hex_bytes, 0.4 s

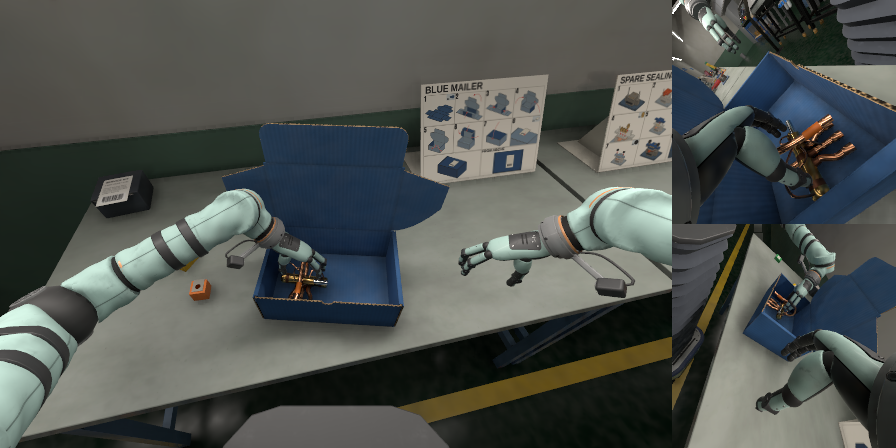R 275 433 260, 0 100 1, -94 0 34, 66, tips 12 0 105, 18 78 106, 3 79 105. L -78 529 326, 0 100 0, -100 0 6, 66, tips 13 0 105, 18 -78 105, 3 -78 105. Base. Head 0 45. Camera 1443, 0 75 66, 100 0 0

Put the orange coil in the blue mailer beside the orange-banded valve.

8008008008008008003018008008008008008008008008008007F87828008008002F7800800800800800800800800800800800800800800
